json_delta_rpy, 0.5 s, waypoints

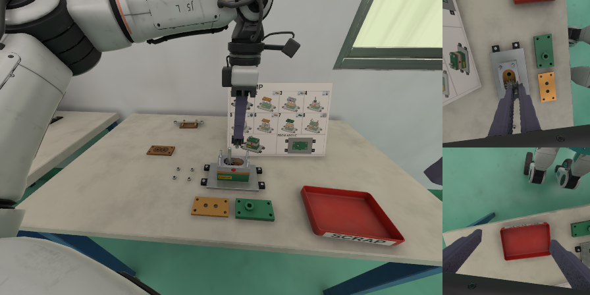R 400 -259 273, 0 1 -100, 0 100 1, 128. L 483 130 211, -1 0 -100, -95 -32 1, 11. Base. Head 24 38. Camera 149 35 429, 72 32 -62, 40 -92 0

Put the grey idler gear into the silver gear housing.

{"right": {"position": {"x": 0.0, "y": 0.2, "z": 0.2}, "rotation": {"roll": 0.1, "pitch": 0.0, "yaw": 0.0}}, "left": {"position": {"x": 21.9, "y": -2.1, "z": -46.0}, "rotation": {"roll": -0.3, "pitch": -0.4, "yaw": -0.5}, "grip": 0.00}, "head": {"pan": -0.1, "tilt": -0.1}}
